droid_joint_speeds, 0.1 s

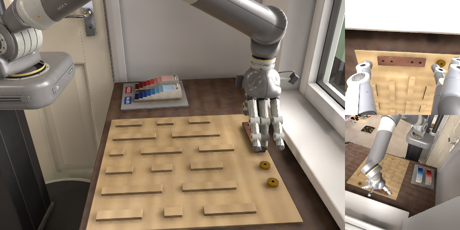R joints 21 55 25 68 -44 73 70, 743 -90 60, 0 -1 -100, 9 -100 1, 152, tips 0 -93 176, 30 122 159, 0 90 178, -30 124 157. Torso joints 653. Camera 549 -877 548, -5 86 -50, 100 4 -2

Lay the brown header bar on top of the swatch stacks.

[-0.02, 0.10, -0.04, 0.03, 0.02, -0.16, 0.08, 0.00, 0.000, 0.000, 0.000, 0.000, 0.000, 0.000, 0.000, 0.000, 0.000, 0.000, 0.000, 0.000, 0.000]
